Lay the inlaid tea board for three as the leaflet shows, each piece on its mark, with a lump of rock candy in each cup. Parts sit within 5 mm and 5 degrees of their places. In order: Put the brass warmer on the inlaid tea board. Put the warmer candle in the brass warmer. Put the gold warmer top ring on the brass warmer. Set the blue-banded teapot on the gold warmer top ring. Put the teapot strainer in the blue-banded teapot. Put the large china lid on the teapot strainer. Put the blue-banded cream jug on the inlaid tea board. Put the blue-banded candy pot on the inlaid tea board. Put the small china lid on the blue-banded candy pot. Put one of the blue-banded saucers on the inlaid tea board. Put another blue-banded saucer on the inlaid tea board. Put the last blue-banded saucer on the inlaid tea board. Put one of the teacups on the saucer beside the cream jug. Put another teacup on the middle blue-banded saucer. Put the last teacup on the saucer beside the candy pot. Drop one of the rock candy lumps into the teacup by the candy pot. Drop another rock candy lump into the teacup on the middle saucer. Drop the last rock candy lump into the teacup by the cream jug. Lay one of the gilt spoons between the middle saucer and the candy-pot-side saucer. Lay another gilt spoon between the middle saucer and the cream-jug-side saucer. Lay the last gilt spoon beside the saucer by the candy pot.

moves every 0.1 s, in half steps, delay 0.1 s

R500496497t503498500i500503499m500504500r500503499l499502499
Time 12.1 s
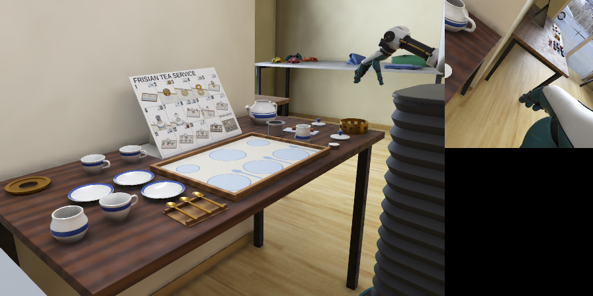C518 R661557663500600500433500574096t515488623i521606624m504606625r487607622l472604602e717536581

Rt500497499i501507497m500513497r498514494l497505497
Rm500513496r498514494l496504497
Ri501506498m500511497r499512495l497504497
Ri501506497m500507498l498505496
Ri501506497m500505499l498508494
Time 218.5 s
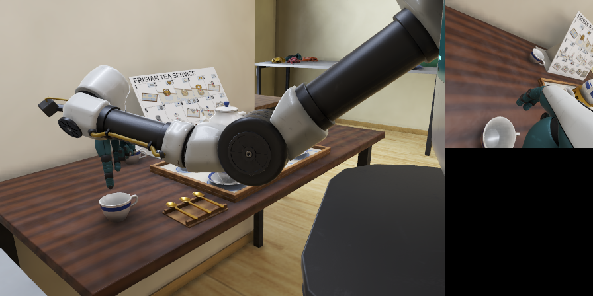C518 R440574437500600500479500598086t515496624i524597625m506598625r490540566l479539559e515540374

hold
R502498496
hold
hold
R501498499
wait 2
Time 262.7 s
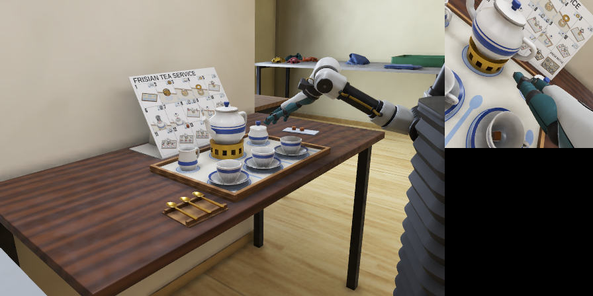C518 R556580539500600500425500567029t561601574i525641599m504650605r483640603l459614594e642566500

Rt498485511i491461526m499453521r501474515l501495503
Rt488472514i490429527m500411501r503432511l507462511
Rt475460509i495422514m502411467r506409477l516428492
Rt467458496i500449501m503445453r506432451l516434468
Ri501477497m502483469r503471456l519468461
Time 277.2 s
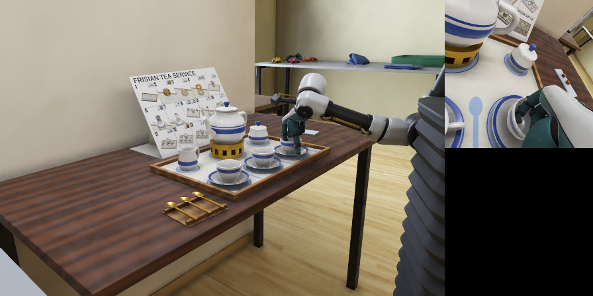C518 R554590533500600500477500597049t515488623i521564625m505540564r490538559l478538555e631566480

R503496500
R504496502
R507496502
hold
R506496500
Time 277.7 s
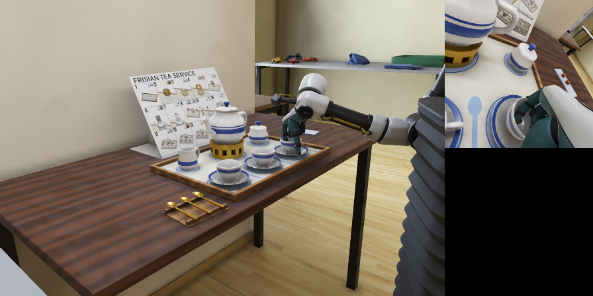C518 R555590533500600500477500597049t515488623i521564625m505540564r490538559l478538555e631566481

R504496502
hold
hold
hold
R501480499
R501462499
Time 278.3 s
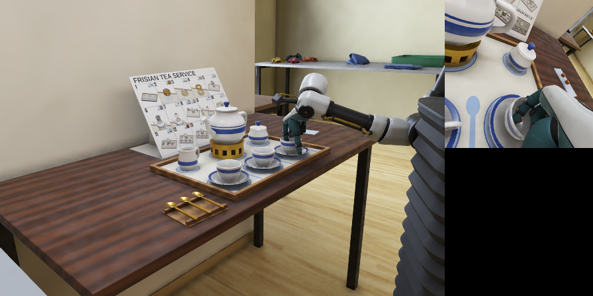C518 R555590534500600500477500597049t515488623i521564625m505540564r490538559l478538555e632566481

R500442497
R500438497
R500454497
R501478499
hold
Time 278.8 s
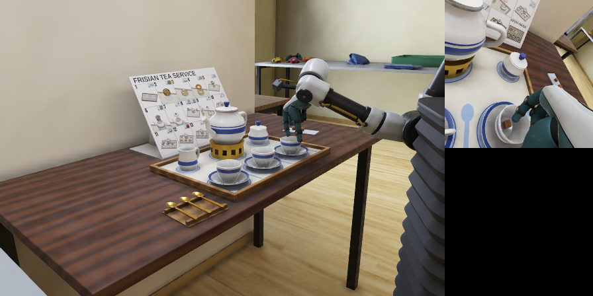C518 R555579534500600500477500597049t515488623i521564625m505540564r490538559l478538555e628565482

hold
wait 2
Ri500506502
Ri498520503m500501503r500501501
Ri496530501m501502507r500501503l500500501
Ri495532497m501501507r500502506l501501503
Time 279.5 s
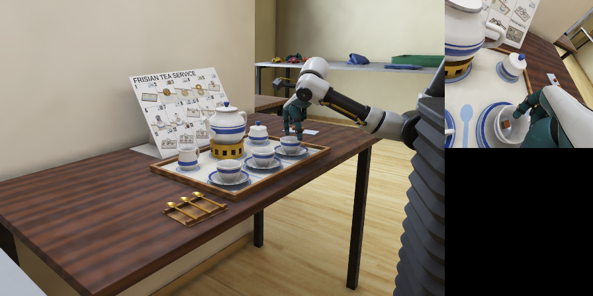C518 R555579534500600500477500597056t515488623i520577628m505541566r490538559l478538555e628565482

Ri496523496m501501506
Rm500502504l501500502
Rl501500502
Rr500501502
hold
R503492503501502501500t500513501i500492501
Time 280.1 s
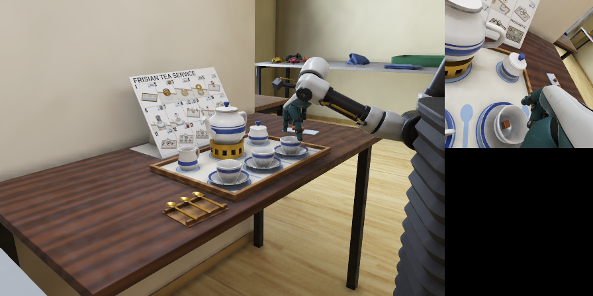C518 R555579534500600500477500597071t515488623i515604624m506543574r490540565l479538559e628565482

R505478517t500516501i500488501
R509470541500506500500t500514501i500489501
R515474574500508500500t500512500i500494499
R522488601500510500500t500513500i500492499
R527496615500508500500t500513500i500491500
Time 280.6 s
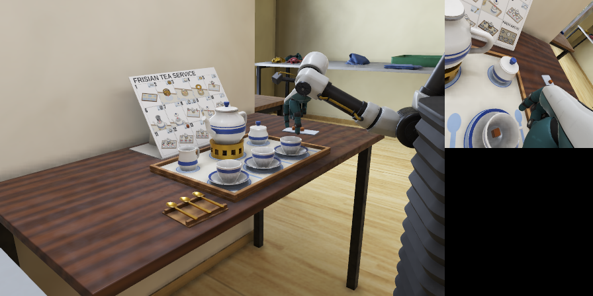C518 R557575541500600500480500598047t515505625i515591626m506544574r490540566l479539559e627564490

R527496618500508500500t500511500i500489500
R527496618500510500500t500509500i500489500
R526494617501510501500t500508500i500488500
R526494617501510501500t500499500i500497500
R527494615501510501500t501510498i501487498m500500498r500500498l500501499
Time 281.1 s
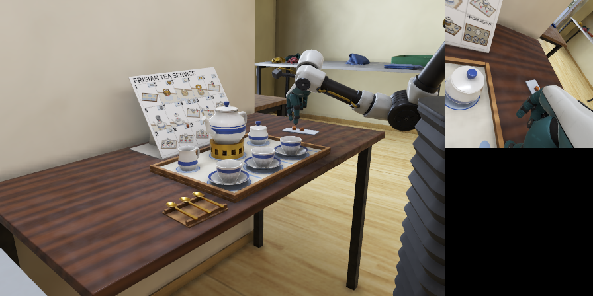C518 R563575570500600499488501599022t515522625i515574626m506544574r490540566l479539559e635558518

R527496618501510499500t500501500i500497500m500500501r499500500l500501500
R527496618501510499500t501512497i501487497m500500499r500500499l500500499
R526496619500510500500t500499500i499500500m500500501r500500501l500500501
R526498617501510501500t500498501i499502501
R524502609501508501500
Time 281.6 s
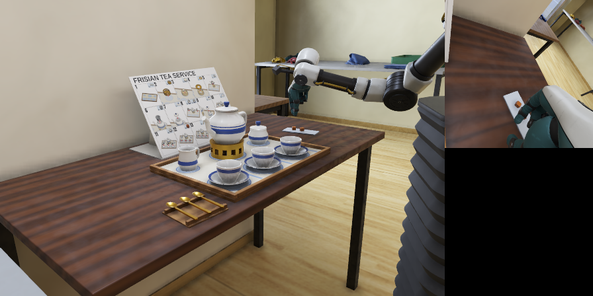C518 R568575596501600499495501600008t515530623i516563624m506544573r490540565l479539559e638546536

R522510598503508500500
R518520580503508500500
R514526555503506500500
R508520526
R503506506
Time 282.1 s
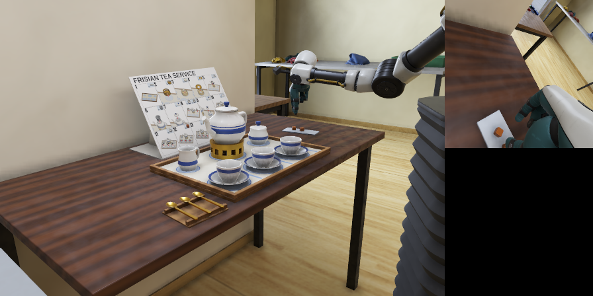C518 R573579622500600499503501600015t515526625i515568626m506544574r490540566l479539560e632538541

hold
hold
hold
hold
R500520497500508500500
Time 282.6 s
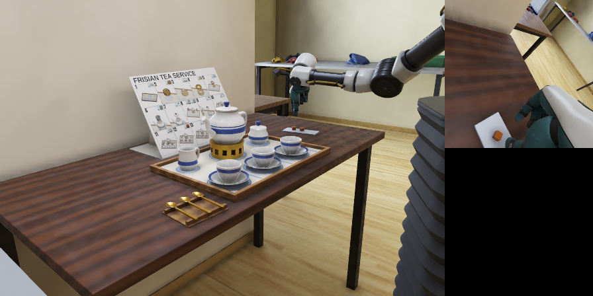C518 R574581623500600500503500600015t515526625i515568626m506544574r490540566l479539560e631538541

R500542497500514500500
R497558494500516500500
R500556494500514500500
R500548494
R502536496
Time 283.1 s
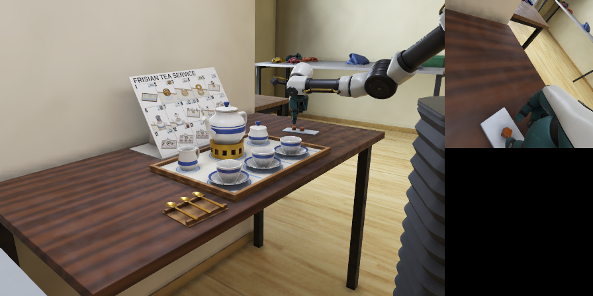C518 R573591623500600499512501599015t515526625i515568626m506544574r490540566l479539560e625538538

R503520497
hold
R503496497
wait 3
Ri500500499
R503492497
hold
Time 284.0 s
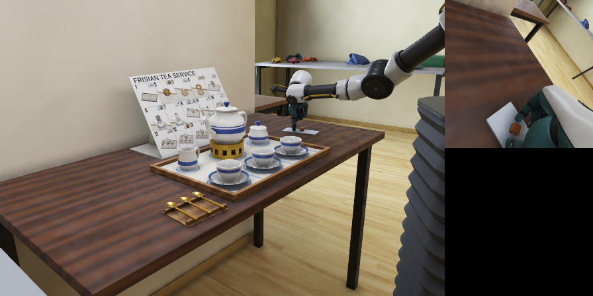C518 R573596623500600500514500599015t515526625i515568626m506544574r490540566l479539560e622538536

hold
hold
Rt500506500i500497501
hold
Rt500506500i500495500
Rt500506500i501493500
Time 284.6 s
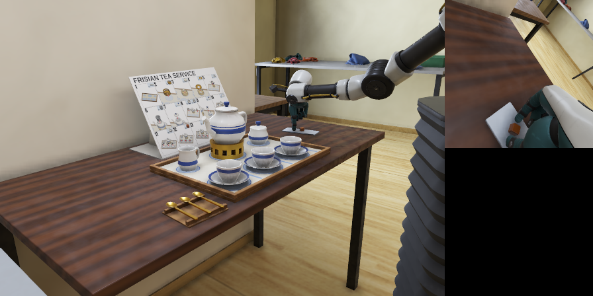C518 R573596623500600500514500599010t515530625i515566626m506544574r490540566l479539560e623538536

Rt500505500i501493500
Rt500505500i501494500
Rt500504499i500496499
Rt501508497i501492497m500500498r500500498l500500498
Rt501510496i501491496m500500497r500500497
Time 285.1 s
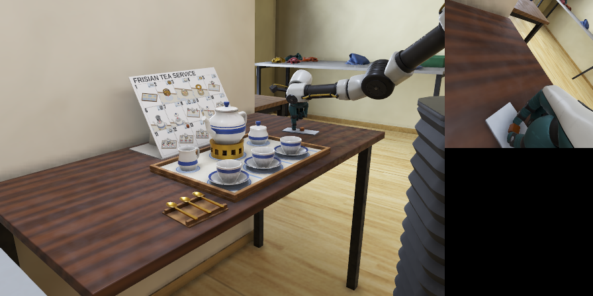C518 R573596623500600500514500599003t515534625i516561626m506544574r490540566l479539560e623538536

Rt501511497i502489497m500500497l501500497
Rm500500497r500500497
Rm500500497r500500497l501501498
Rm500500497r500500497l501500498
Rm500500497r500500497l500500498
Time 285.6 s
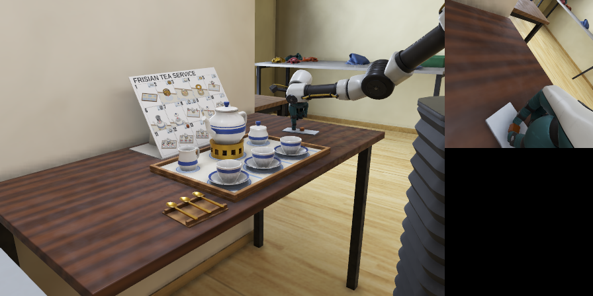C518 R573596623500600500514500599002t515535625i516560626m506544570r490540563l479539556e623538536

R503486497
R504468496m500500497r500501497l500500498
R503446494501492501500
R500432492501478501500m500500497r500501498l500501498
R496426484500464500500
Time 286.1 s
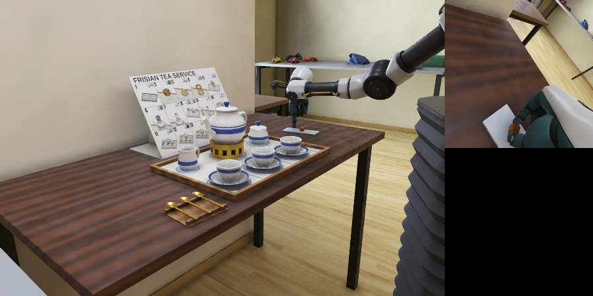C518 R573591623500600500513500599002t515535625i516560626m506544566r490541558l479540553e625539537

R492428472500458500500m500501498r499501498
R485440456500458500500
R480456442500458500500r499501499l500501499
R478472433499458499500
R475484430499456499500
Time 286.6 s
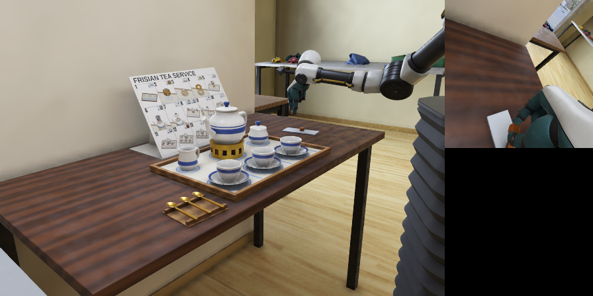C518 R570577615500600501481499598003t515535625i516560626m506545563r490542556l478541551e640540542

R473490429499456501500
R473494429499458501500
R475496427499458501500
R475498427500458500500
R475498427500458500500
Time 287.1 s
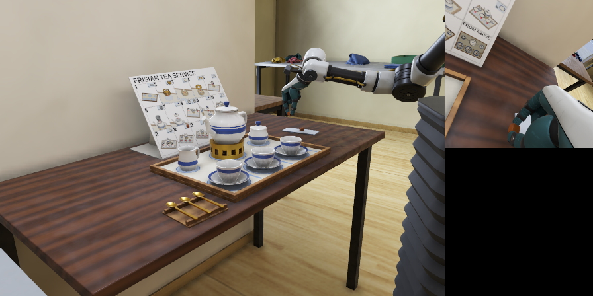C518 R564575599500600501447500585003t515535625i516560626m506545563r490542556l478542551e649542542

R473498429499458501500
R473496429497456500500
R473496429497456500500
R473496429500458500500
R473496429500458500500
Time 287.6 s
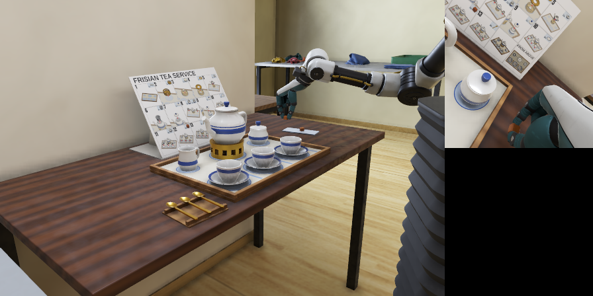C518 R558575582500600500421500561003t515535625i516560626m506545563r490542556l478542551e651545539

R475496427500458500500
R473494429499458501500
R473498426499458501500
R473496429500458500500
R473496429500458500500
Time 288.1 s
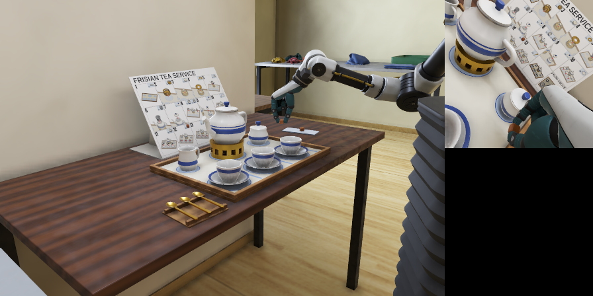C518 R551575565500600500405500530003t515535625i516560626m506545563r490542556l478542551e648549535

R473496429500458500500
R473498429499458501500
R475496427500456500500
R473496429500456500500
R475496427499458499500
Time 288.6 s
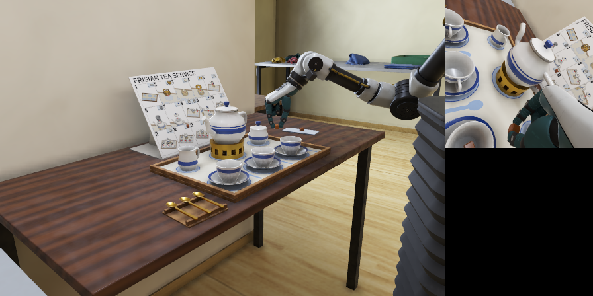C518 R545575548500600501400500494003t515535625i516560626m506545563r490542556l478542551e640553527

R473498429499458499500
R475496427500458500500
R475496430500458500500
R476496429500458500500t502510497i501489496r500501500
R475496430499458501500
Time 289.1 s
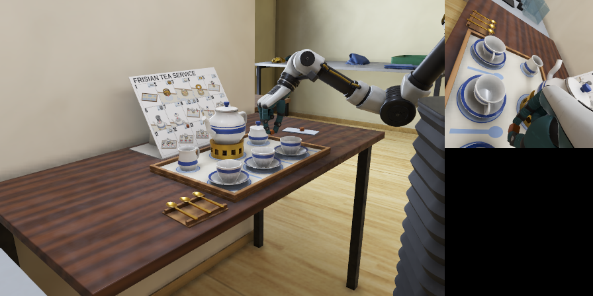C518 R538575531500600501408500460003t515535625i516560626m506545563r490542556l478542551e628556517

R475496427499458501500
R475496430500458500500
R475496430500460500500
R481496446500468500500
R491496467
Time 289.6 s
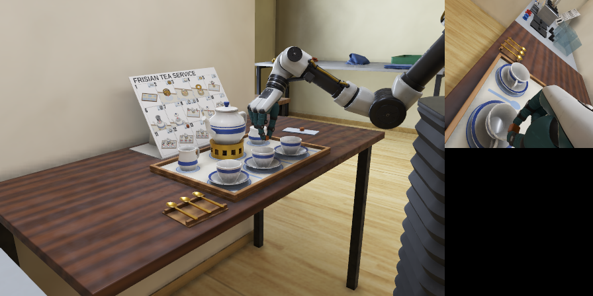C518 R532575514500600500428500431003t516534625i516559626m506545563r490543556l478542551e616555506

R499496490
hold
hold
hold
hold
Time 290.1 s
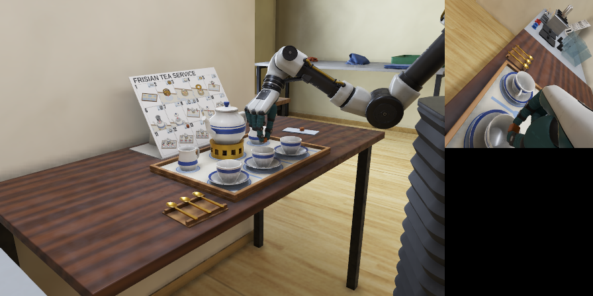C518 R530575510500600500433500426003t516534625i516559626m506545563r490543556l478542551e613554503

R500498497
hold
R500498500
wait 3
R503514497t500511497
R500532497
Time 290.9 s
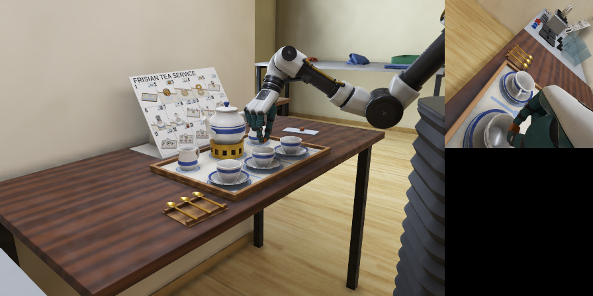C518 R530576511500600500433500426003t516534625i516559626m506545563r490543556l478542551e613554503

R500544497
R500538497
R503532497
R503524497
R501512499
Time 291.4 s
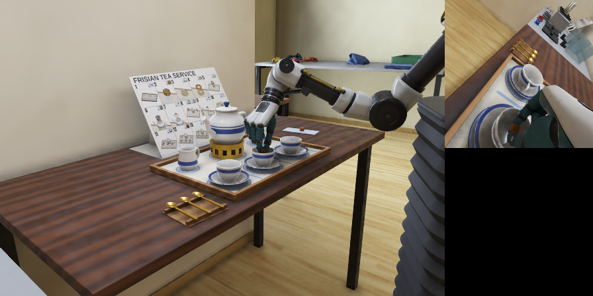C518 R530585511500600500433500426003t516534625i516559626m506545563r490543556l478542551e615556502

hold
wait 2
Rt500505499i501495499
Rt500499500i500499500
Rt500498500i500502500
Rt500496500i499504500
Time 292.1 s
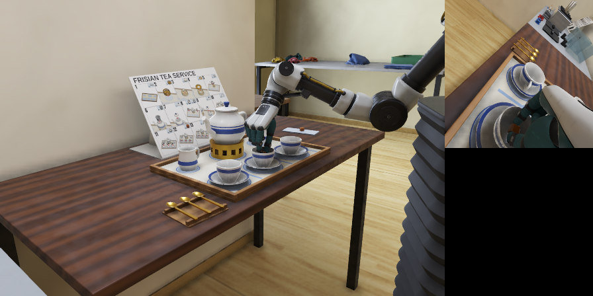C518 R530587511500600500433500426004t516533625i516560626m506545563r490543556l478542551e615556502

Rt500495499i499506499m500500502r500499502l500499501
Rm500501504r500500504l501497503
Rt500498500i500502500m500499504r500499504l501498505
Rm500498507r500497504l501499503
Rt499500500m500499506r500497504l500500502
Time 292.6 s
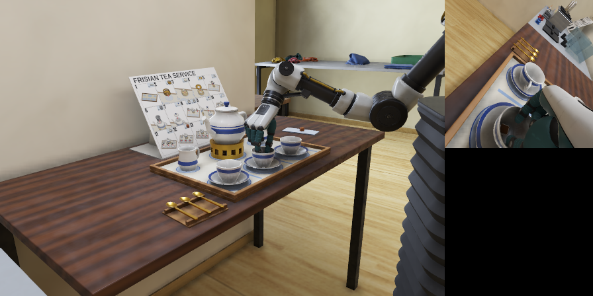C518 R530586511500600500433500426012t516529624i515565625m507545566r490542560l479539554e615556502

Ri500499500m500501504r500499505l500501503
R501486499m500500502
R502462496m500500502r500500502l500500503
R500454497r500500501
R500468497
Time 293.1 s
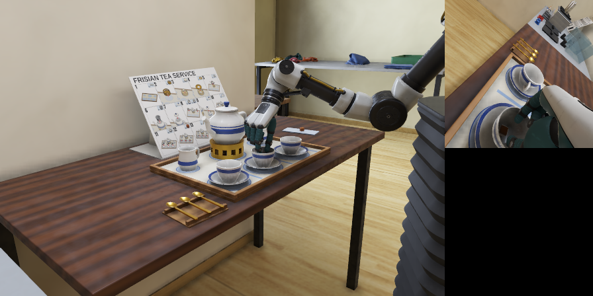C518 R530584511500600500433500426011t515529624i515565626m507544573r490540565l478540558e615556502

Rl501500501
hold
hold
R514496503t500489500i500511500
R525496509t500478500i500522500
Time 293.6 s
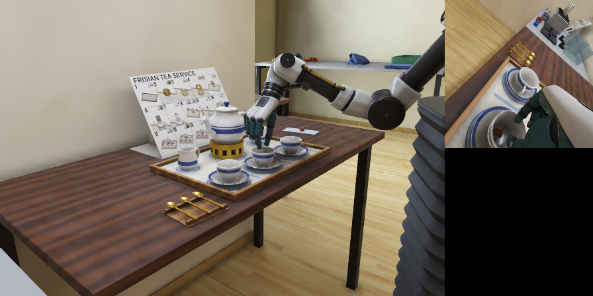C518 R530581511500600500433500426011t515528624i515565626m507544574r490540566l479539560e614555503

R539498515
R543496519
R542496518
R534496515
R521498508
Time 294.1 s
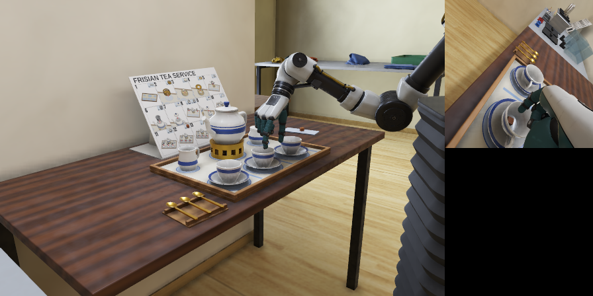C518 R539580515500600500433500426043t515507624i515587626m507544574r490540566l479539560e622557508

R510498502
hold
hold
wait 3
R500510497
R500526497
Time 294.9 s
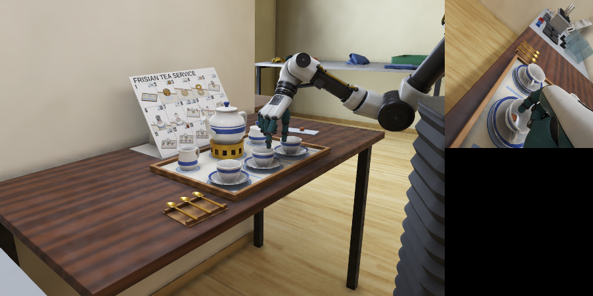C518 R541581516500600500433500426044t515507624i515587626m507544574r490540566l479539560e625558510

R500538497
R501536499
R503528497
R503520497
hold
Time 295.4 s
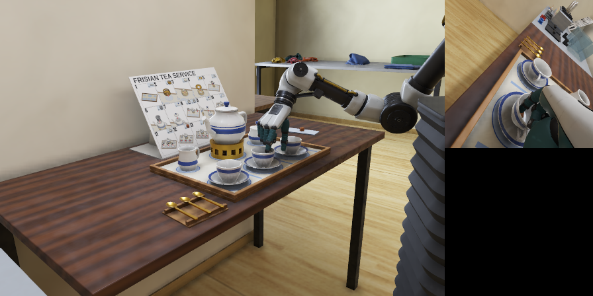C518 R540588516500600500433500426044t515507624i515587626m507544574r490540566l479539560e626559508

R501502499
hold
hold
R500498500i500501499
hold
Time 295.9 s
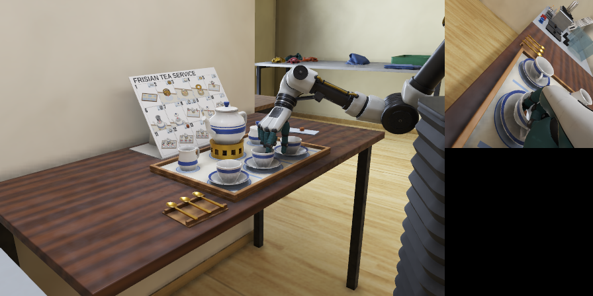C518 R540590516500600500433500426044t515507624i515587626m507544574r490540566l479539560e626559508

R497496500
R497496500
R497496500
R497496500i500500501
hold
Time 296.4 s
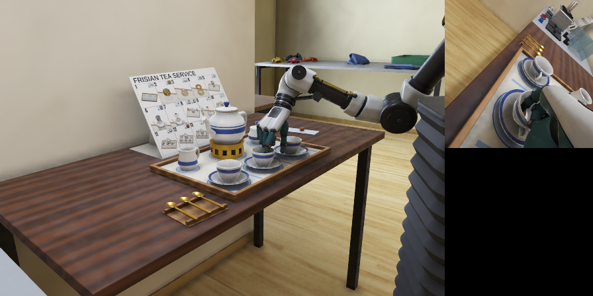C518 R540590516500600500433500426044t515507624i515588625m507544574r490540566l479539560e626559508

R497496500i500499501
hold
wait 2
R500498500
Ri499499499
R499498501
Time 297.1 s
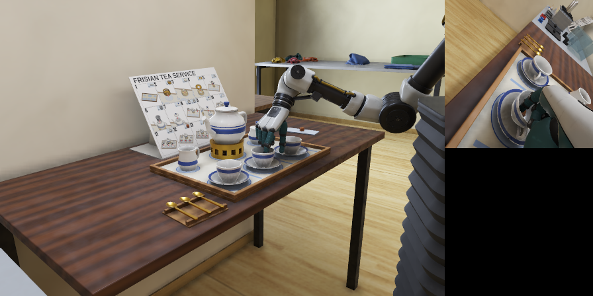C518 R539590516500600500433500426044t515507624i515587626m507544574r490540566l479539560e625558509

R499498501
hold
hold
Ri501500500
hold
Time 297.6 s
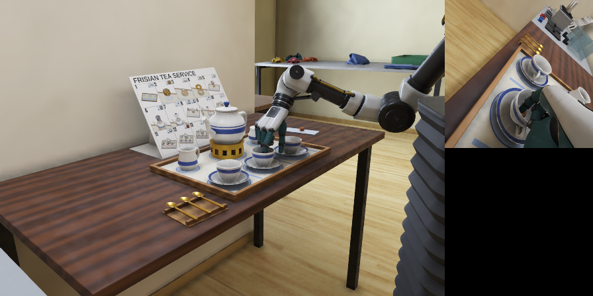C518 R539590517500600500433500426044t515507624i514587625m507544574r490540566l479539560e624558509

Ri501501500
Ri500501501
hold
R501496499
R501484499
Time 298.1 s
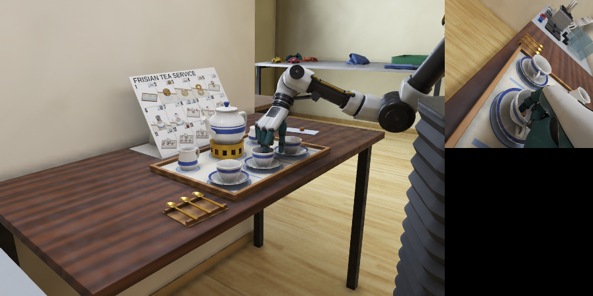C518 R539590517500600500433500426044t515507624i515588626m507544574r490540566l479539560e624558509

R500468497
R500448497
R500440497
R501452499
hold
